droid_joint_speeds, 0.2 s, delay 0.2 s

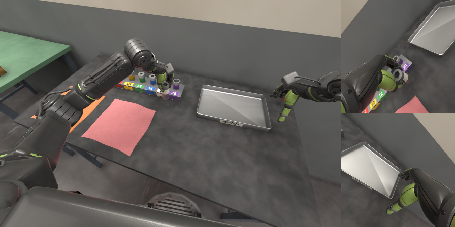R joints 73 71 -64 121 -119 79 -127, 472 -309 177, 1 -1 -100, 100 -9 1, 96, tips 15 -12 123, 21 106 124, 4 106 125, -13 107 122, -28 104 102. L joints 62 33 -52 99 52 -81 26, 554 114 137, 0 0 -100, -90 43 0, 23, tips 16 -27 124, 25 -65 126, 6 -65 126, -10 -41 57, -22 -41 52. Torso joints 430. Base. Head 10 52. Camera 97 12 542, 60 10 -79, 17 -99 0

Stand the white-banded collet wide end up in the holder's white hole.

[0.00, 0.00, 0.00, 0.00, 0.00, 0.00, 0.00, 0.00, 0.000, 0.000, 0.000, 0.000, 0.000, 0.000, 0.000, 0.000, 0.000, 0.000, 0.000, 0.000, 0.000, 0.000, 0.000, 0.23, -0.36, -0.03, -0.84, -0.36, 0.04, 0.25, 0.92, -0.001, 0.007, 0.001, 0.000, 0.000, 0.000, -0.003, -0.005, 0.000, 0.000, -0.007, -0.002, 0.000, 0.000, 0.000, 0.000, 0.000, 0.000, 0.00, 0.00, 0.00]
